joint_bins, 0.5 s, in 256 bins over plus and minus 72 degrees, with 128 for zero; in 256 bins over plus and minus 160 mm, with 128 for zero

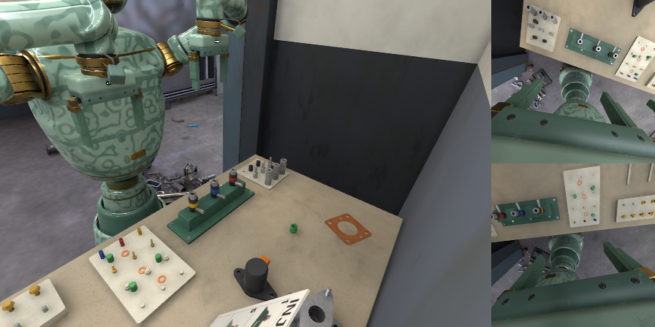R joints 121 47 -87 123 -107 120 -142, 373 -175 315, 0 0 -100, 0 -100 0, 110. L joints 138 33 -100 108 162 -112 110, 395 117 377, 0 0 -100, 0 -100 0, 110. Torso joints 305. Base. Camera 859 -432 543, -44 73 -52, 84 54 6

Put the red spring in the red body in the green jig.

128 128 128 128 128 128 128 255 128 128 128 128 128 128 128 255 128 165 166 120
